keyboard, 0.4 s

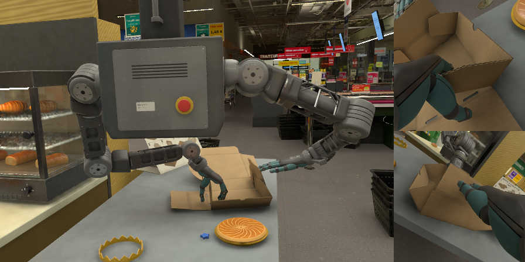R 329 455 1291, -35 93 8, -91 -36 21, 29, tips 55 104 74, 27 144 96, 4 153 103, -17 145 97. L 42 502 1260, -13 99 -1, -99 -13 -10, 58, tips 15 -10 124, 21 -84 126, 4 -83 126, -13 -83 122. Base. Camera 1344, -1 17 99, 100 4 0

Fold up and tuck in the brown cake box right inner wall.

R> a28 f24 s3 k1 l4 middle 0 2 -5 L> z3 index -1 1 0
